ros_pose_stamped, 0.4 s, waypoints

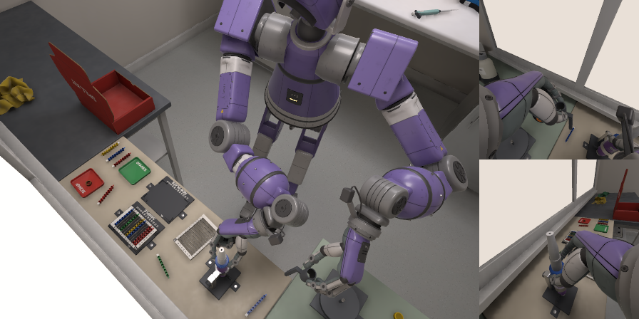R 575 25 967, 63 -1 -78, -1 -100 0, 21, tips 15 22 124, 16 70 126, 7 45 63, -11 43 55. L 540 225 1078, 36 -55 -75, -84 -54 0, 20, tips 15 -29 125, 21 -65 125, 4 -65 126, -12 -60 122. Base. Camera 751 128 1737, -51 -22 -83, -45 89 4
right_pose: {position: {x: 0.5749, y: 0.0254, z: 0.9673}, orientation: {x: 0.942, y: -0.004, z: 0.334, w: 0.001}}
right_gripper: {position: 0.0206}
right_thumb: {thumb_x: 0.0152, thumb_y: 0.0220, thumb_z: 0.1245}
right_index: {index_x: 0.0155, index_y: 0.0702, index_z: 0.1260}
right_middle: {middle_x: 0.0066, middle_y: 0.0450, middle_z: 0.0626}
right_ring: {ring_x: -0.0107, ring_y: 0.0435, ring_z: 0.0554}
left_pose: {position: {x: 0.5403, y: 0.2248, z: 1.0777}, orientation: {x: 0.821, y: -0.450, z: 0.309, w: 0.167}}
left_gripper: {position: 0.0204}
left_thumb: {thumb_x: 0.0154, thumb_y: -0.0292, thumb_z: 0.1247}
left_index: {index_x: 0.0208, index_y: -0.0646, index_z: 0.1253}
left_middle: {middle_x: 0.0041, middle_y: -0.0646, middle_z: 0.1257}
left_ring: {ring_x: -0.0123, ring_y: -0.0598, ring_z: 0.1218}
base: {forward: 0.0000, left: 0.0000, turn_left: 0.000}

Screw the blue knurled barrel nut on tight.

right_pose: {position: {x: 0.5761, y: 0.0233, z: 0.9661}, orientation: {x: 0.911, y: 0.243, z: 0.321, w: -0.088}}
right_gripper: {position: 0.0261}
right_thumb: {thumb_x: 0.0155, thumb_y: 0.0174, thumb_z: 0.1244}
right_index: {index_x: 0.0160, index_y: 0.0743, index_z: 0.1256}
right_middle: {middle_x: 0.0066, middle_y: 0.0445, middle_z: 0.0651}
right_ring: {ring_x: -0.0107, ring_y: 0.0425, ring_z: 0.0575}
left_pose: {position: {x: 0.5405, y: 0.2244, z: 1.0780}, orientation: {x: 0.821, y: -0.450, z: 0.309, w: 0.167}}
left_gripper: {position: 0.0051}
left_thumb: {thumb_x: 0.0168, thumb_y: -0.0393, thumb_z: 0.1224}
left_index: {index_x: 0.0206, index_y: -0.0567, index_z: 0.1232}
left_middle: {middle_x: 0.0042, middle_y: -0.0617, middle_z: 0.1244}
left_ring: {ring_x: -0.0123, ring_y: -0.0598, ring_z: 0.1217}
